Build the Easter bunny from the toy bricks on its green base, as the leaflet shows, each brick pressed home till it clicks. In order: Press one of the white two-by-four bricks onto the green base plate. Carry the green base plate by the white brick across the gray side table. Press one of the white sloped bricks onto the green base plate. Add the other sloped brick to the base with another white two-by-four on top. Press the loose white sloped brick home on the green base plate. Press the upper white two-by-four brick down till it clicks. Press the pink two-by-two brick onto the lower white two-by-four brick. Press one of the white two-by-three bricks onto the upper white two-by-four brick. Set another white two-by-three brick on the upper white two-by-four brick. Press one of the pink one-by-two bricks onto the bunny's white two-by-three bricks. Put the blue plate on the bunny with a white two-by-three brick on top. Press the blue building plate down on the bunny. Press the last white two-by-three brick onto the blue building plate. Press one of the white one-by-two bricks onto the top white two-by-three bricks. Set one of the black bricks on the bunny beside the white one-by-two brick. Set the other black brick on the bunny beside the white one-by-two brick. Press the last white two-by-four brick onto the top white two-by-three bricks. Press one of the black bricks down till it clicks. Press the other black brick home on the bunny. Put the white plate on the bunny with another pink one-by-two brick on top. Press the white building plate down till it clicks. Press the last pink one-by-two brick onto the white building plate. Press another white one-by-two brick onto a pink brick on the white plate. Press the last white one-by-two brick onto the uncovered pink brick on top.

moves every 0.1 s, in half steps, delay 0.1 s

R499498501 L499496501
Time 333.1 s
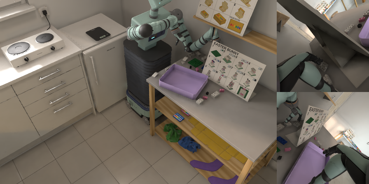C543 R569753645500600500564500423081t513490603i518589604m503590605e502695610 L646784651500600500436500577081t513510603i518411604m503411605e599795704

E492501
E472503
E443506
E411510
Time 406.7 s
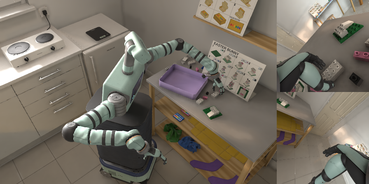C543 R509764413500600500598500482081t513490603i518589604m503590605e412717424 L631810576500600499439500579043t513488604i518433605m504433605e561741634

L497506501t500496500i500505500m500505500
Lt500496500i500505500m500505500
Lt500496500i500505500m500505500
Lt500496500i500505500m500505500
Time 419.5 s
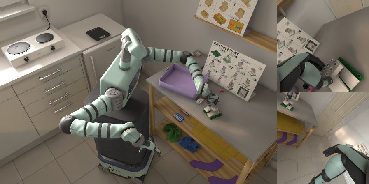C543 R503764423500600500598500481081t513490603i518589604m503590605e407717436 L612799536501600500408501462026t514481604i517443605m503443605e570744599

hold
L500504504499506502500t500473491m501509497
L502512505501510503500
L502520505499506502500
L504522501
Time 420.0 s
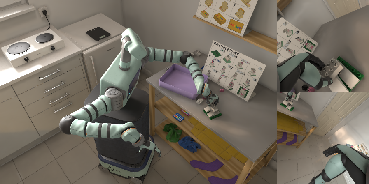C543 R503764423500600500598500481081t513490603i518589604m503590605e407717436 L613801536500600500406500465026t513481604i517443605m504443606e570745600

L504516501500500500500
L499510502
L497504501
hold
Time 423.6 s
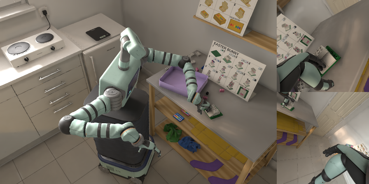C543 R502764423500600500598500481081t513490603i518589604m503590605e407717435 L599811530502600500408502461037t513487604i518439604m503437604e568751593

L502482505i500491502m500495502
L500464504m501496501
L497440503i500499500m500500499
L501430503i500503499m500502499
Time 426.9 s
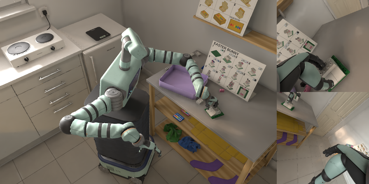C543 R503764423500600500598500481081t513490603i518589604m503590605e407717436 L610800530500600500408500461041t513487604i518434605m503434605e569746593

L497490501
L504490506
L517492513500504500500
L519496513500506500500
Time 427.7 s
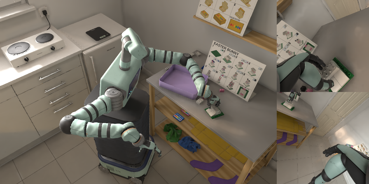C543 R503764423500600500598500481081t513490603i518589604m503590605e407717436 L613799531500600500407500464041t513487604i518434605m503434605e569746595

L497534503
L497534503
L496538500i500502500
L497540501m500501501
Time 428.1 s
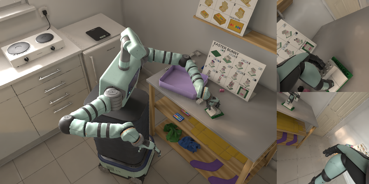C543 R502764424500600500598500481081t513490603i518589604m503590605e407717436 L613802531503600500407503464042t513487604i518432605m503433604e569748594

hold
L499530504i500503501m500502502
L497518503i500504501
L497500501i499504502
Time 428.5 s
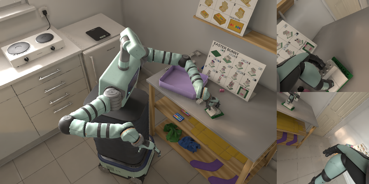C543 R502764423500600500598500481081t513490603i518589604m503590605e407717435 L613803531504600501407504464042t513487604i518433605m503434604e569749594

L497484501
L495476502m501501502
Li500501500m501500500
Li501499499m500500499
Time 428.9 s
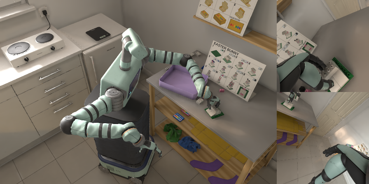C543 R503764423500600500598500481081t513490603i518589604m503590605e407717435 L613800531501600500407501464039t513487604i517436606m504435606e569747595

Li501498499
hold
L498498510t500495500i500505500m500505500
L497496526i500505500
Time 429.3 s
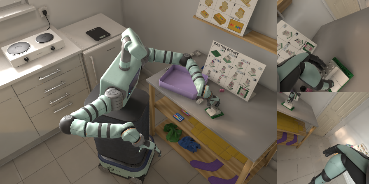C543 R503764423500600500598500481081t513490603i518589604m503590605e407717436 L613800531500600500407500464040t513487605i518435605m503435605e569746595

L490492556t500495500i500505500m500505500
L485490588500502500500t500496500i500506500m500505500e499484585
L484490612500504500500t500496500m500505500
L483490622t500496500i500506500m500505500
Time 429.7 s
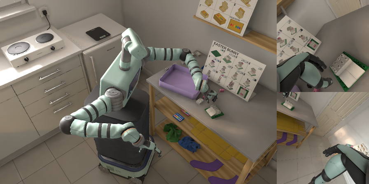C543 R503764423500600500598500481081t513490603i518589604m503590605e407717436 L611798546501600500406501465027t513481605i518442606m503442605e570744607

L482490623501502503500t500496500i500506500m500505500
L481490625501504503500t499495500i500506500m500505500
L481488625t499495500i500506500m500505500
L481488625502502501500t500495500i500506500m500505500
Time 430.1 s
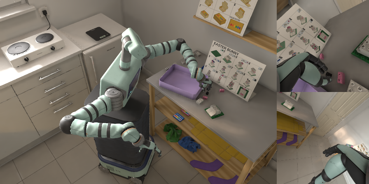C543 R503764423500600500598500481081t513490603i518589604m503590605e407717436 L608796573501600499406500467015t513476605i518449606m504448605e563740633

L481490627502504501500t500495500i500506500m500505500
L483488626499504502500t500495500i500506500m500506500
L481488625499502502500t500495500m500506500
L481488625502502501500t500495500
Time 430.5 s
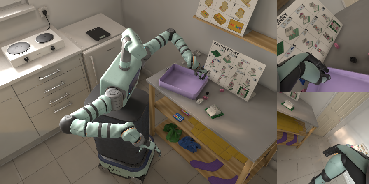C543 R503764424500600500598500481081t513490603i518589604m503590605e407717436 L605794601500600499405500470003t513470605i518456606m504455606e548731655

L482490623502504501500t500495500
L482488623500504500500i500502500
L483488622t500495498i499504498m500502499
L485490620500502500500t501492497i499506498m500503499
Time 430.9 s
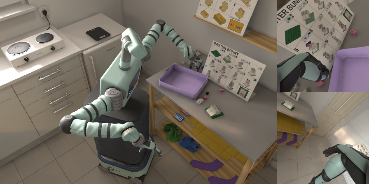C543 R503764424500600500598500481081t513490603i518589604m503590605e407717436 L602792629500600500404500472000t513466605i518458606m504458606e529719666

L501492613501504496500t501494498i499503499m500502499
L524494603503504491500t501495499
L552500590504502482500
L579504580506502477500i500502499
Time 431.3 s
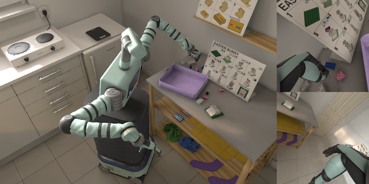C543 R503764424500600500598500481081t513490603i518589604m503590605e407717435 L606791654506600501403506475000t512466605i517459605m503459605e519711668

L593508573508502473500t501496499m500500499
L597508568509502471500t501497499m500500499
L595508567509504471500i501500500m500501500
L592510564508504473500t501496498m500501500
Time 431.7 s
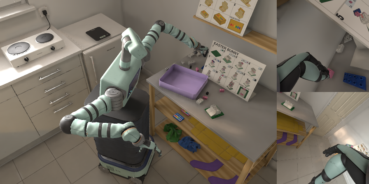C543 R503764424500600500598500481081t513490603i518589604m503590605e407717435 L627794670525597506406525478000t512467605i517460605m503459604e528720667

L579516552506502477500
L555526535504500482500
L532530518502500488500t501496499i500501500
L514524507
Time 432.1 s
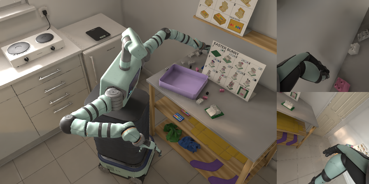C543 R503764424500600500598500481081t513490603i518589604m503590605e407717436 L642799680538592508410539481000t512467604i518460605m503459605e538735664

L504514500
L499504497t501496499
L499500497i499502499
hold
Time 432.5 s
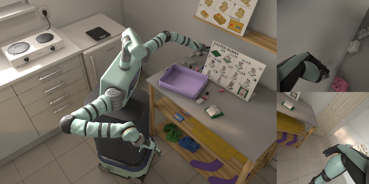C543 R503764424500600500598500481081t513490603i518589604m503590605e407717436 L643802681540591508411541481000t512466604i519458605m503459605e539740663

hold
hold
L496496499
L494494498
L495494496
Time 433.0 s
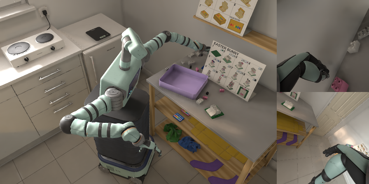C543 R503764424500600500598500481081t513490603i518589604m503590605e407717435 L644802680540591508411541481000t512466604i518458605m503459605e539740663

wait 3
Lt501496499
hold
hold
L496504500
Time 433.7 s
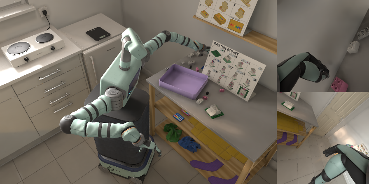C543 R503764424500600500598500481081t513490603i518589604m503590605e407717436 L643802680540591508411541481000t512466604i518458605m503459605e539740663

L495512502
L495522502500498500500
L495528502
L496524500
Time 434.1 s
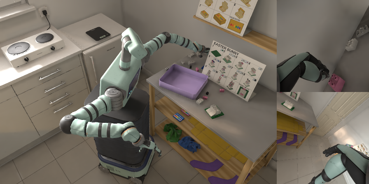C543 R503764424500600500598500481081t513490603i518589604m503590605e407717435 L643806680540591508411541480000t512465604i518458605m503459605e539743663

L496514499
L498504499
Lt501494498i499505498m500502499
Lt501491496i499508497m500503498
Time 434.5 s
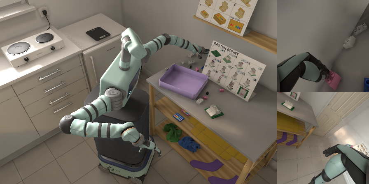C543 R503764423500600500598500481081t513490603i518589604m503590605e407717436 L642808680540591509411541480000t512464604i518457605m503459605e539747663

hold
Lt501496498i500504498m501502499
L494500500t501499500i500502499m501500500
L482500498t501500500e486496510
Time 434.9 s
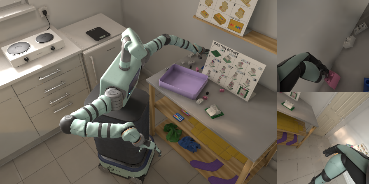C543 R503764424500600500598500481081t513490603i518589604m503590605e407717435 L643809680540591509411541480000t512463603i518458605m503459605e539747663

L466500494m500501500e473492520
L450500490t501495498i499504498m500503499
L442500489t501491496i499507497m500504498
L440500489t501491497
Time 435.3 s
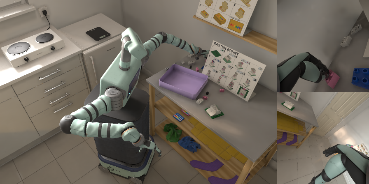C543 R503764424500600500598500481081t513490603i518589604m503590605e407717435 L634809679540591509411541480000t512464603i518458605m504459605e532745668

L442498489m500503499
L446496491t502491498i498507498
L457490490t502491497
L475474493
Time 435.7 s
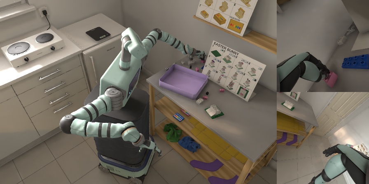C543 R503764424500600500598500481081t513490603i518589604m503590605e407717435 L623809677540591509411541480000t512463604i518458606m503459605e523740673

L488464498t502493497i499507497
L496466500
L498474499
L498484499t503490497i500505498
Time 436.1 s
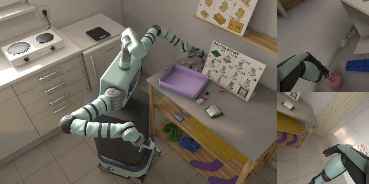C543 R503764424500600500598500481081t513490603i518589604m503590605e407717435 L621803677540591509411541480000t511465604i517460605m503459605e521733673

Li500505498
Lt503492497i500504498m500502499
Lt501499499i500499500m500499500
Li500498500
Li500499500
L496496499t501496499m500501500
Le506490496
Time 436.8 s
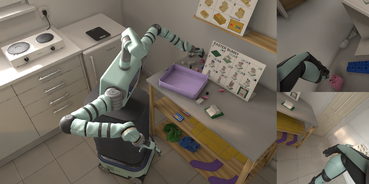C543 R503764424500600500598500481081t513490603i518589604m503590605e407717435 L621802677540591509411541480000t511466604i518460605m503458605e521731673

Le517478489
L498498499t501497499e519478488
L498496499e517482489
Le512484492
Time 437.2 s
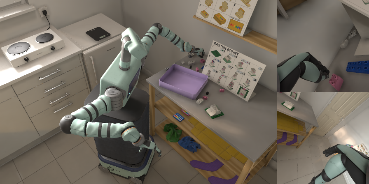C543 R503764424500600500598500481081t513490603i518589604m503590605e407717435 L621802677540591509411541480000t511466604i518460605m503459605e524727671

hold
Le508490495
Li501499500
Le508496496
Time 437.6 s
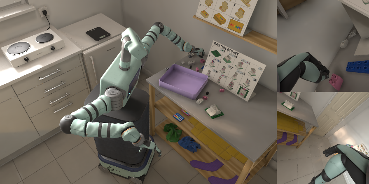C543 R503764424500600500598500481081t513490603i518589604m503590605e407717435 L621802677540591508411541480000t511466604i518460605m503459605e526725669

hold
Le506494496
hold
hold
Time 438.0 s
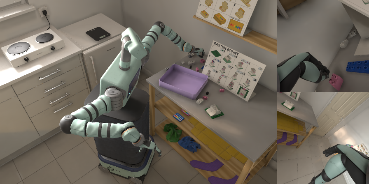C543 R503764424500600500598500481081t513490603i518589604m503590605e407717435 L621802677540591509411541480000t511466604i519460605m503459605e527723669

Le506496496
Li500498500
Le509494493
hold
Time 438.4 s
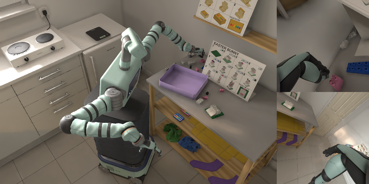C543 R503764424500600500598500481081t513490603i518589604m503590605e407717435 L621801677540591508411541480000t511466604i519460605m503459605e528722668

Lt500498499
hold
hold
L499496502500494506500t501498499i501498500m500500499
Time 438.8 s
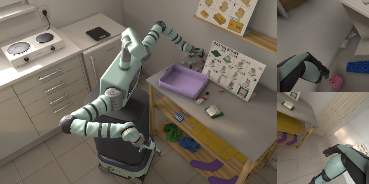C543 R503764424500600500598500481081t513490603i518589604m503590605e407717435 L621802677540591509411541480000t511466604i518460605m503459605e528722667

L501494503497488514500t500508501i502489503m500490501
L504494501492482521500t500522501i502475503m500478502
L505494504491476524500t501528500i502471501m500476500
L507492505490472528500i499477499m500478499
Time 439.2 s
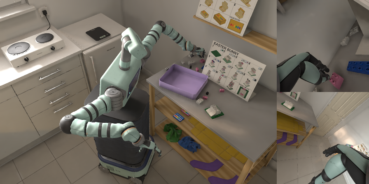C543 R503764424500600500598500481081t513490603i518589604m503590605e407717435 L621801677530595509409531471012t511474605i520451607m503449606e529721667

L509492505486464533500i498484498
L509496505482460532500t500504500i498493498
L509506503485466522500
L508512503493474512500
